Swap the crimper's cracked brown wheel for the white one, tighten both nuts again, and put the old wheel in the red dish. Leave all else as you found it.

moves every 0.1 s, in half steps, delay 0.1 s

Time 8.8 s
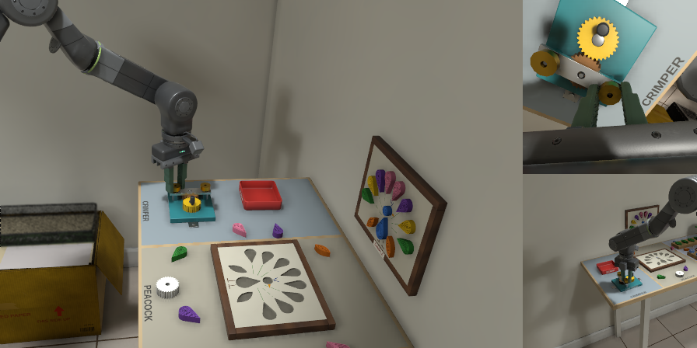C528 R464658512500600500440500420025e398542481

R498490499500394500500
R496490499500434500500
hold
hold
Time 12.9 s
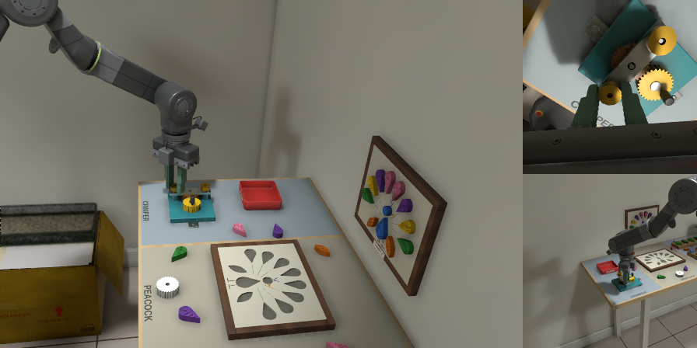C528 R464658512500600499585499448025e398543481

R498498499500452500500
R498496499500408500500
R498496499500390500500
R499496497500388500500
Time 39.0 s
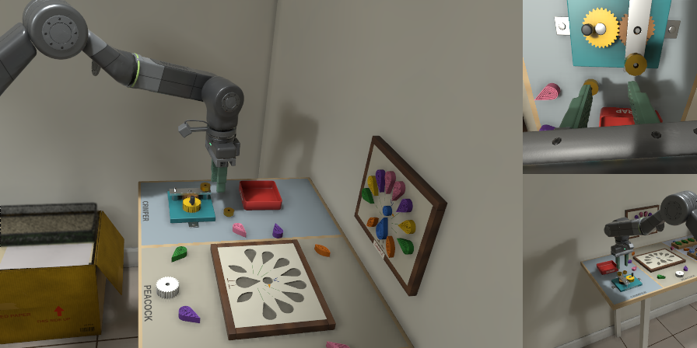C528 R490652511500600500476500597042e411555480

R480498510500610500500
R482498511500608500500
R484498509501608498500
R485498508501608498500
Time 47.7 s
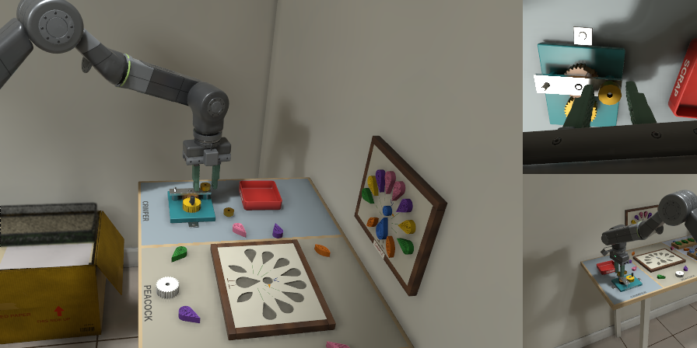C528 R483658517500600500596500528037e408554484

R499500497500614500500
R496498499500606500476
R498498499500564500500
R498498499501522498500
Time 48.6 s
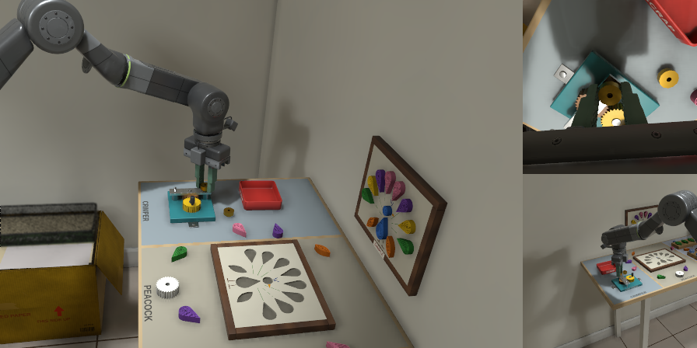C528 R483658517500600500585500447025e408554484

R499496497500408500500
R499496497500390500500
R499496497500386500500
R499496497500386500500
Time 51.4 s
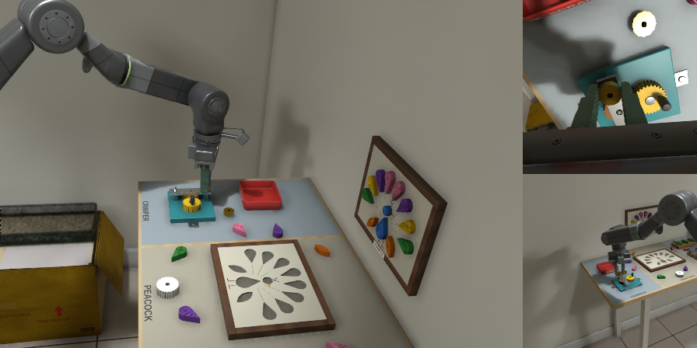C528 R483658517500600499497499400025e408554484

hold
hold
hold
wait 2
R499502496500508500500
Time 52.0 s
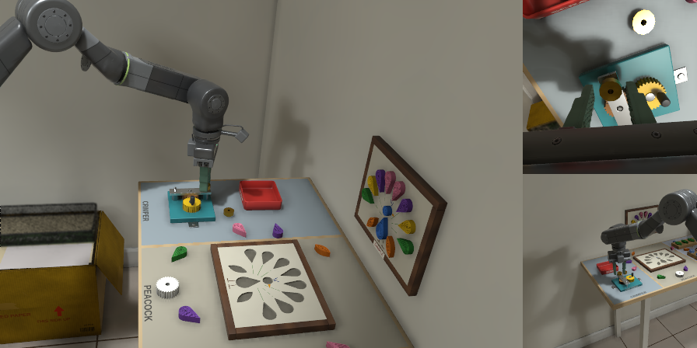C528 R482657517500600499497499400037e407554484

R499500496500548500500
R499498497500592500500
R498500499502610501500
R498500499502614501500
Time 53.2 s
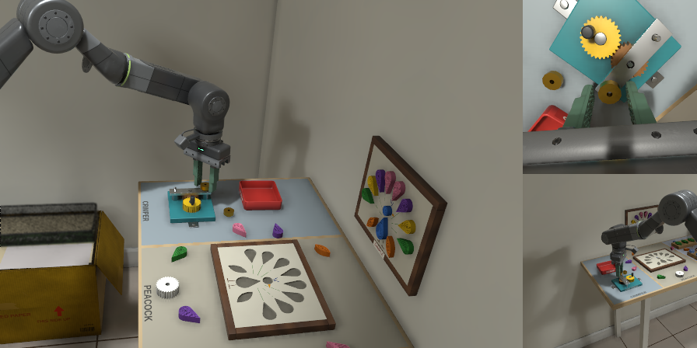C528 R483657517500600500422500563037e408554483

R498500499500614500500
R499500497500612500500
R499498497500612500500
R498498499500614500500
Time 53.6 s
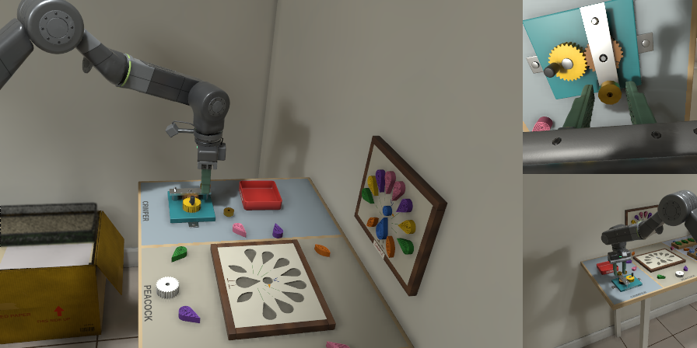C528 R483658517500600500498500600037e408554484

R498498499501614498500
R499498497501614498500
R499498497500614500500
R498498499500612500500
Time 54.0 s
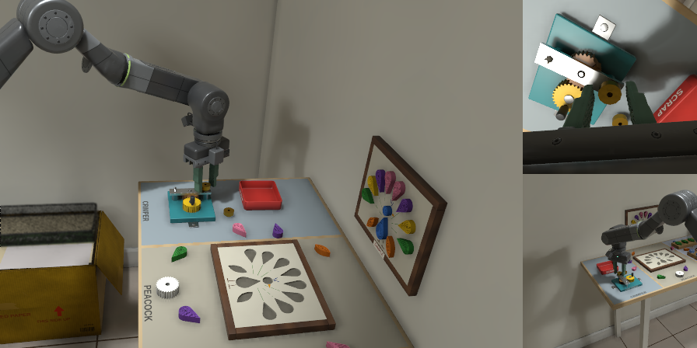C528 R483658517500600500576500565037e408554484

R498500499501612498500
R497498497501614498500
R497498497502614501500
R499498497502606501476
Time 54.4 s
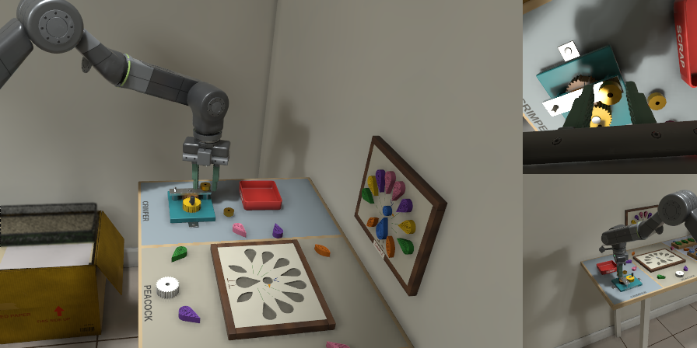C528 R482658517500600500599500484037e408554484

R498498499500564500500
R498498499500522500500
hold
R498498499500492500500
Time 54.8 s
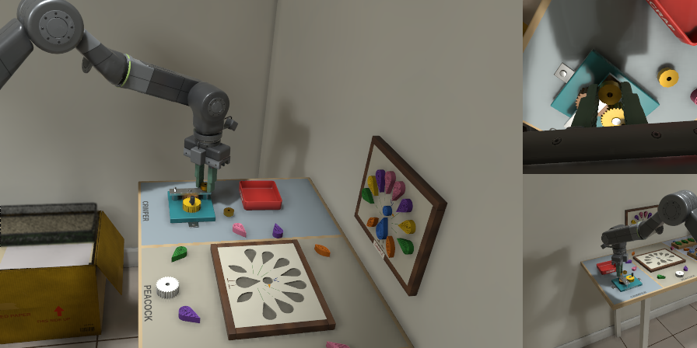C528 R483658517500600500585500447025e408554484

R498498499500450500500
R498498499500408500500
R498496499500390500500
R498496499500386500500
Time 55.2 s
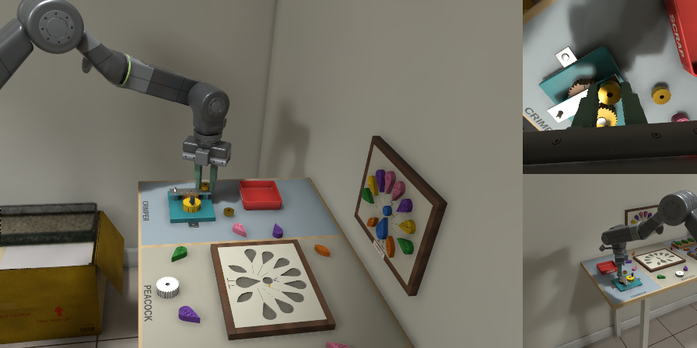C528 R483658517500600500600500492025e408554484

R498496499500386500500
R498496499500386500500
R498496499500386500500
R498496499500388500500
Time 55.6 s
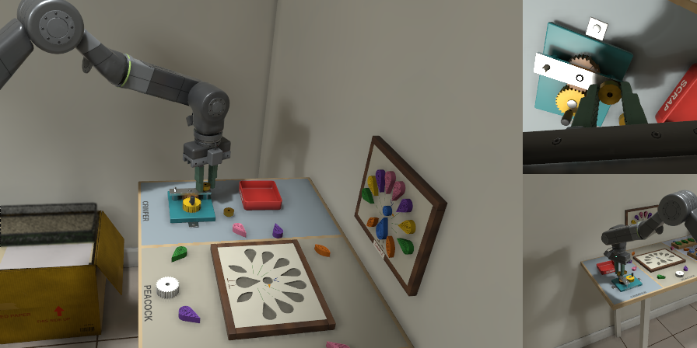C528 R483658517500600500570500571025e408554484

R498494499500388500500
R496494499500386500500
R496494499500386500500
R496494499500386500500
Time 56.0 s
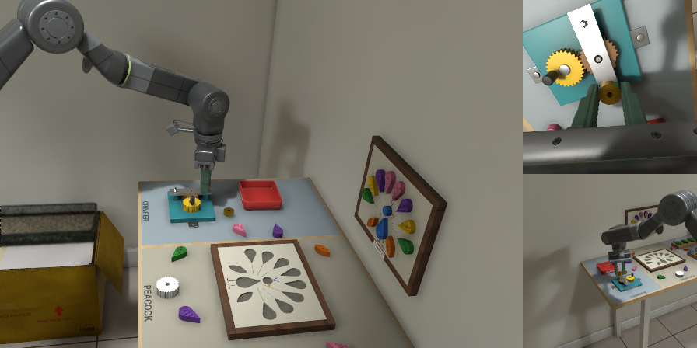C528 R483658517500600500491500600025e408554484

R496494499500386500500
R496494499500386500500
R497492497500386500500
R497492497500386500500
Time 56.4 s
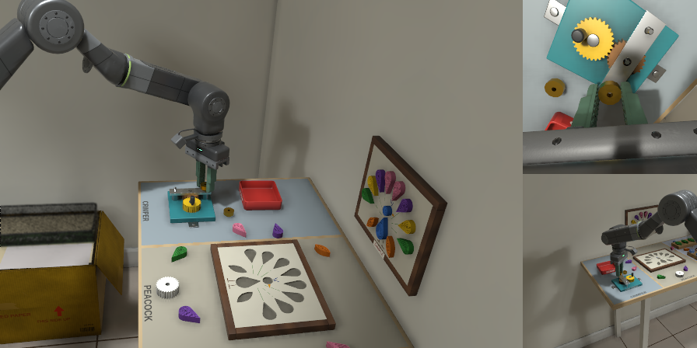C528 R483658517500600500418500557025e408554484

R497492497500388500500
R497492497500388500500
R497492497500386500500
R499492497500386500500
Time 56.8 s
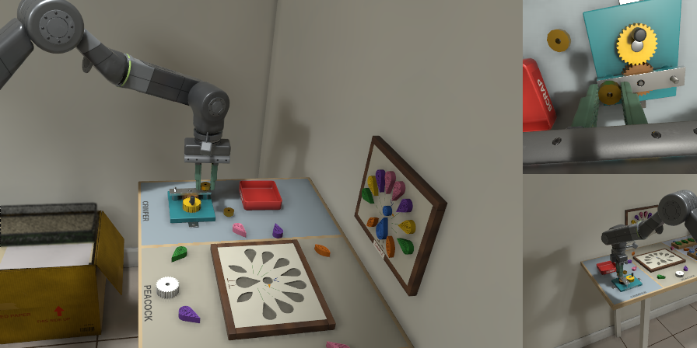C528 R483658517500600500403500474025e408554484

R499490497500386500500
R499490497500386500500
R499490497500386500500
R499490497500394500500
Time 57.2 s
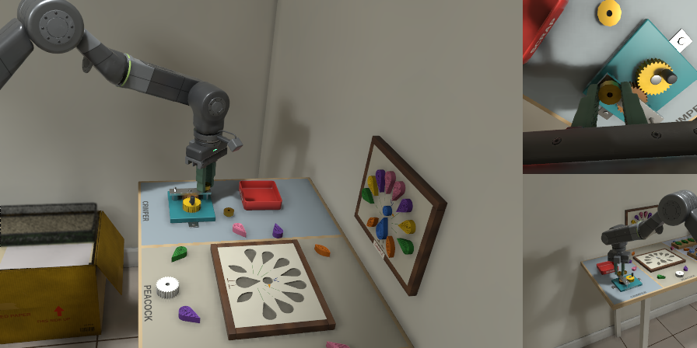C528 R483658517500600500458500409025e408554484

R499490497500436500500
R499490497500478500500
hold
hold
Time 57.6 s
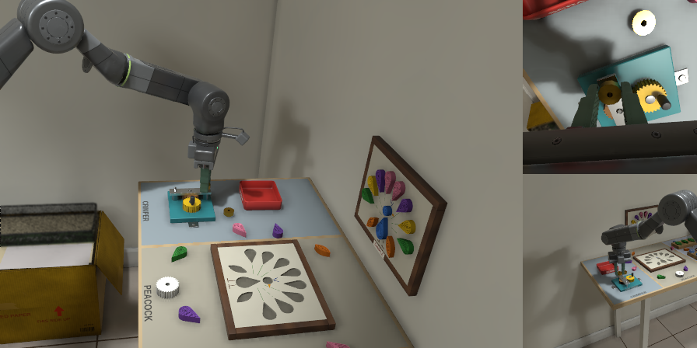C528 R482658517500600500497500400025e408554484

R499490497500500500512
hold
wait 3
R496498499
R498502499500508500500
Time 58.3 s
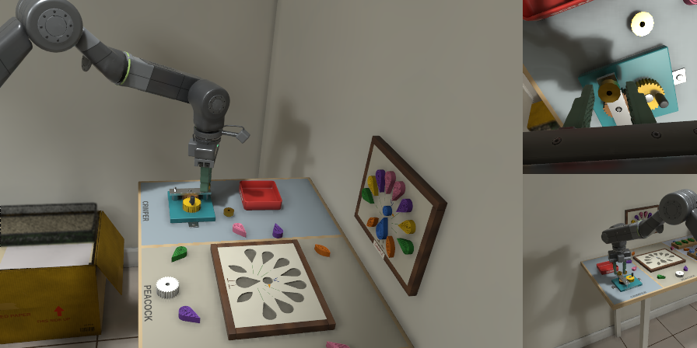C528 R483656516500600500497500400037e408554483

R498502499500550500500
R496500499500592500500
R496500499500610500500
R496498499500612500500
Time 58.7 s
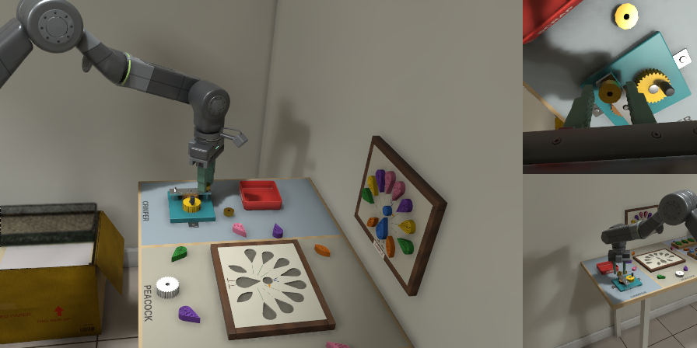C528 R483657517500600500461500408037e408554483

R499498497500612500500
R499498497500614500500
R499500497500614500500
R498500499500614500500
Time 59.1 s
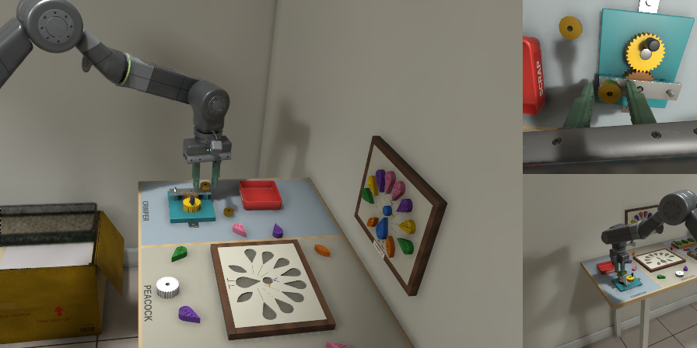C528 R483657517500600500405500470037e408554483

R498498499500614500500
R498498499500614500500
R499498497500612500500
R499498497500612500500
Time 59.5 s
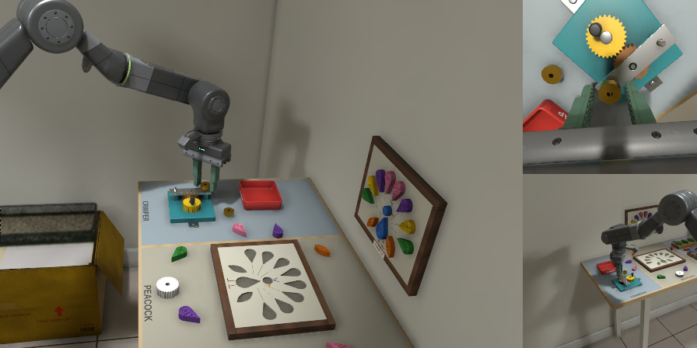C528 R483657517500600500416500554037e408554484

R498498499500614500500
R496500499500614500500
R496500499500614500500
R499498497501614498500
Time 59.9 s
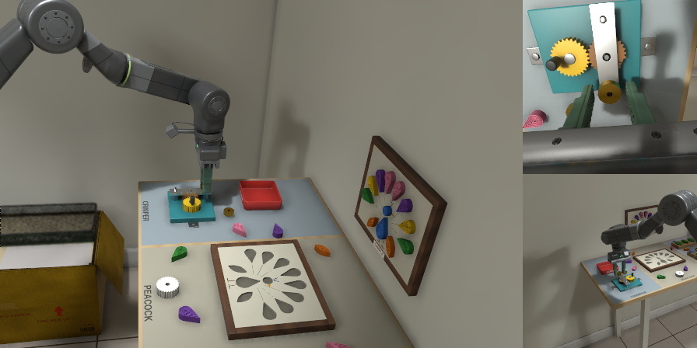C528 R482658517500600500487500599037e408554484

R499498497501612498500
R498498499502612501500
R498498499502614501500
R499498497500614500500
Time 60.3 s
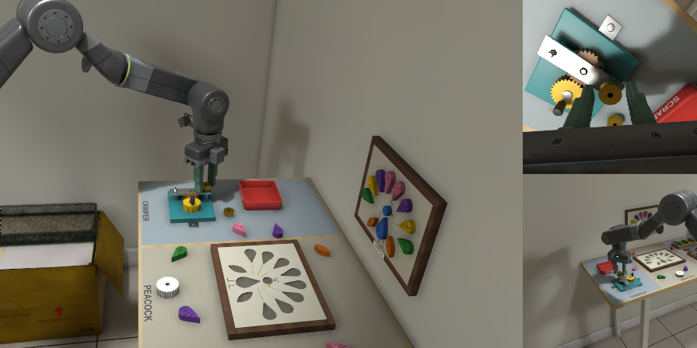C528 R482658517500600500568500574037e408554483

R499498497500614500500
R498498499500614500500
R498498499500612500500
R498498499500604500476
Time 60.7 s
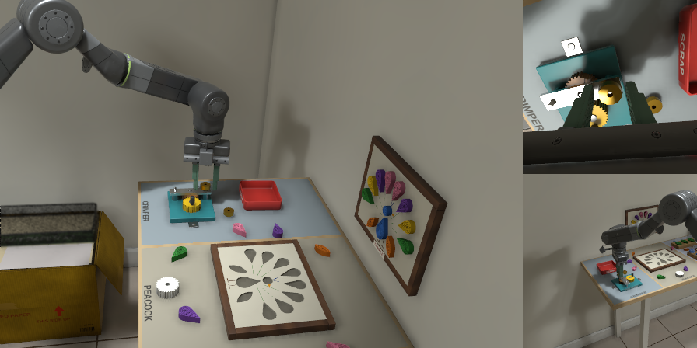C528 R483658517500600500600500495037e408554483

R499498497500566500500
hold
hold
hold
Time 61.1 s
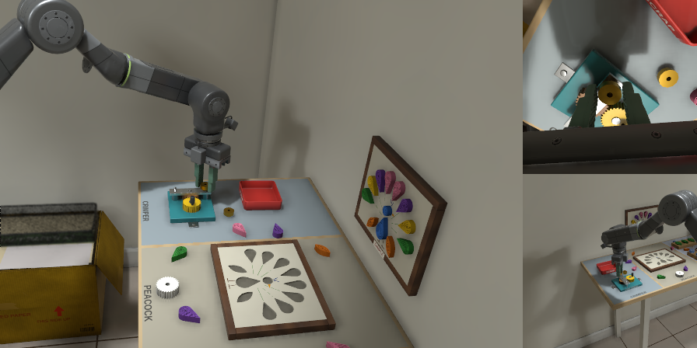C528 R483658517500600500585500447025e408554484

hold
R498498499501492498500
R498498499501452498500
R498498499500410500500
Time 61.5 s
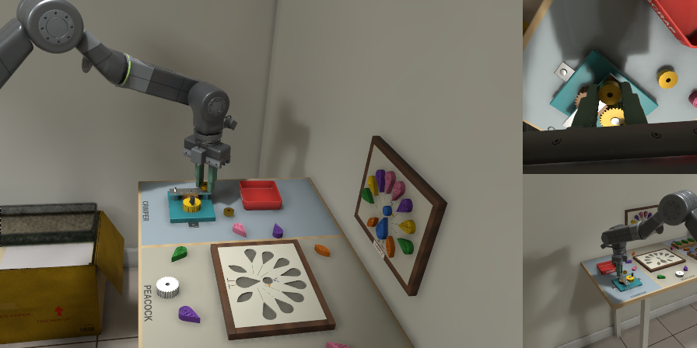C528 R483658517500600500589500454025e408554484

R498498499500390500500
R498498499500386500500
R498496499500386500500
R498496499500386500500
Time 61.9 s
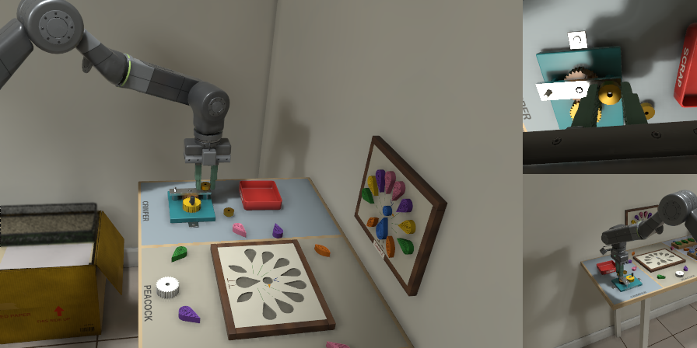C528 R483658517500600500594500535025e408554484

R498496499500386500500
R498496499500388500500
R498496499500388500500
R498496499500386500500
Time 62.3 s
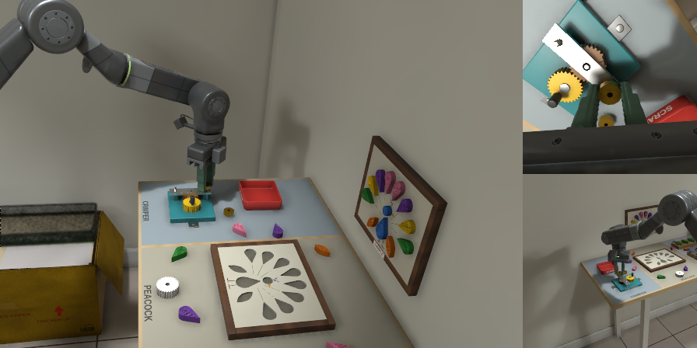C528 R483658517500600500534500594025e408554484

R498494499500386500500
R498494499500386500500
R498494499500386500500
R498494499500386500500
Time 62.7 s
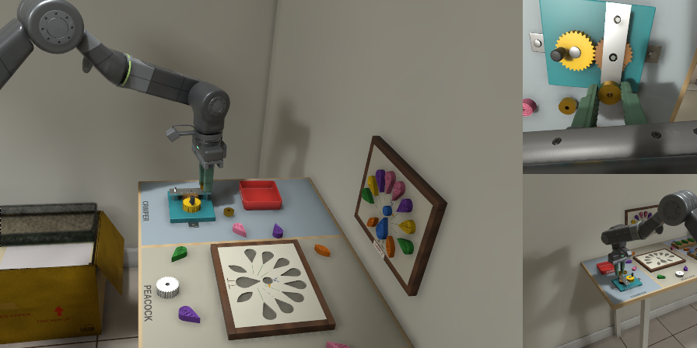C528 R483658517500600500450500586025e408554484

R496494499500386500500
R499494497500386500500
R499492497500388500500
R499492497500388500500
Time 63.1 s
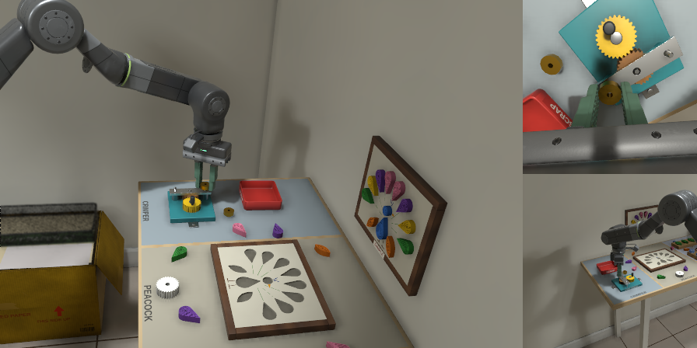C528 R483658517500600500401500517025e408554484

R498492499500386500500
R498492499500386500500
R498492499500386500500
R499492497500386500500
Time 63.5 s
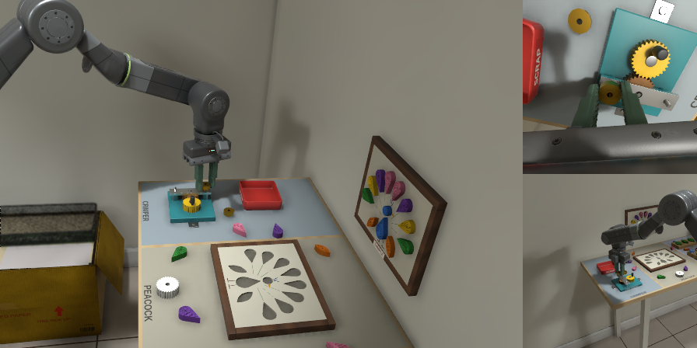C528 R483658517500600500424500435025e408554484

R499490497500386500500
R499490497500394500500
R499490497500436500500
R498490499500478500500
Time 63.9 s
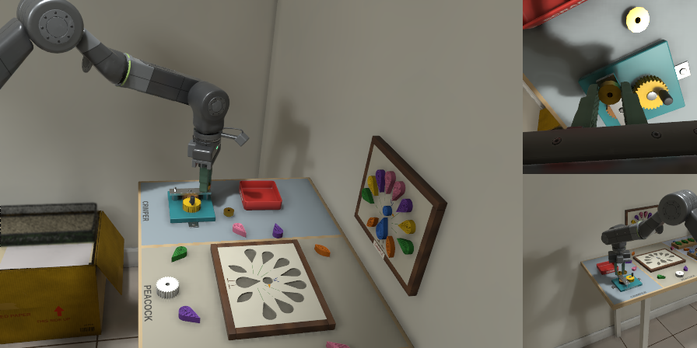C528 R483658517500600500493500400025e408554483

hold
hold
R499490497500500500512
hold
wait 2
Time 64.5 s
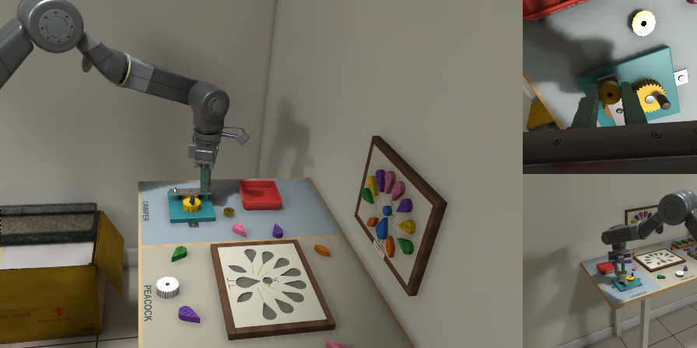C528 R483658517500600500497500400025e408554483

hold
R496502499
R496504499500508500500
R496500499500550500500
